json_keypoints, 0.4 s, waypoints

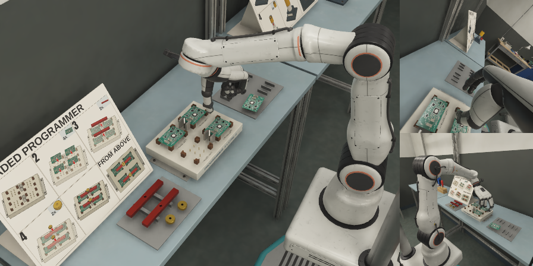R 521 -63 105, 2 0 -100, -16 -99 0, 64, tips 21 24 177, 33 109 178, 9 109 178, -14 57 94, -31 56 84. Base. Camera 20 961 1121, 34 -61 -71, -88 -48 0
{"arm": {"points": [519.3, -62.7, 224.9, 527.9, -21.6, 105.0, 514.5, -104.3, 104.9], "thumb": [21.4, 23.6, 176.5], "index": [33.4, 108.6, 177.7], "middle": [9.4, 108.8, 177.7], "ring": [-13.8, 56.8, 93.6], "little": [-30.5, 56.0, 84.2]}, "base": [0.0, 0.0, 0.000]}

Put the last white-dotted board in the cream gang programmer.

{"arm": {"points": [501.1, -105.3, 214.9, 526.9, -73.6, 94.6, 474.9, -139.0, 95.2], "thumb": [21.3, 24.4, 176.5], "index": [33.4, 107.8, 177.7], "ring": [-13.8, 56.7, 93.6], "little": [-30.3, 56.0, 84.3]}, "base": [0.2, 0.2, 0.000]}
